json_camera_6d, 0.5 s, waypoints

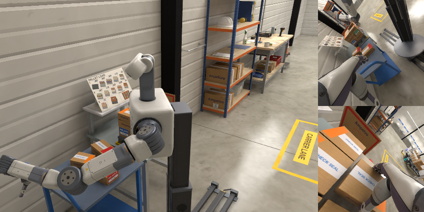R -36 22 2121, 9 93 35, 55 -34 76, 96, tips 16 -17 120, 21 110 122, 4 107 125, -12 107 122, -28 104 103. L -591 393 1259, -10 88 46, -59 32 -74, 96, tips 15 28 114, 21 -121 114, 4 -122 115, -13 -122 112, -28 -118 91. Base. Camera 1202, -1 -91 -41
{"right": {"position": [-0.036, 0.022, 2.121], "rotation": [-0.829, -0.130, 0.544, 0.553, -0.341, 0.761], "gripper": 0.096, "thumb": [0.016, -0.017, 0.120], "index": [0.021, 0.110, 0.122], "middle": [0.004, 0.107, 0.125], "ring": [-0.012, 0.107, 0.122], "little": [-0.028, 0.104, 0.103]}, "left": {"position": [-0.591, 0.393, 1.259], "rotation": [0.802, 0.349, -0.485, -0.589, 0.322, -0.742], "gripper": 0.096, "thumb": [0.015, 0.028, 0.114], "index": [0.021, -0.121, 0.114], "middle": [0.004, -0.122, 0.115], "ring": [-0.013, -0.122, 0.112], "little": [-0.028, -0.118, 0.091]}, "base": [0.000, 0.000, 0.000]}

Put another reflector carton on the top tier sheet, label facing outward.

{"right": {"position": [-0.039, 0.051, 2.134], "rotation": [-0.835, -0.142, 0.532, 0.545, -0.350, 0.762], "gripper": 0.096, "thumb": [0.015, -0.014, 0.121], "index": [0.021, 0.108, 0.123], "middle": [0.004, 0.104, 0.126], "ring": [-0.012, 0.104, 0.123], "little": [-0.028, 0.104, 0.103]}, "left": {"position": [-0.590, 0.393, 1.259], "rotation": [0.802, 0.349, -0.485, -0.588, 0.322, -0.742], "gripper": 0.096, "thumb": [0.015, 0.027, 0.114], "index": [0.021, -0.121, 0.114], "middle": [0.004, -0.123, 0.115], "ring": [-0.013, -0.122, 0.112], "little": [-0.028, -0.119, 0.091]}, "base": [0.000, 0.000, 0.000]}
